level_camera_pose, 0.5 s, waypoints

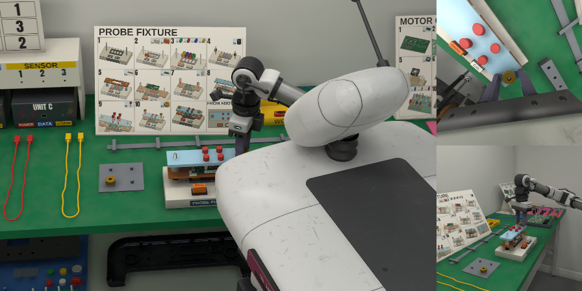R 95 1096 1464, 0 100 1, 34 -1 94, 39. Camera 1205, 2 60 80, 100 -3 0
R524774616500600501534499594039

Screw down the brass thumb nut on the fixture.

R524774616500600501473499596039
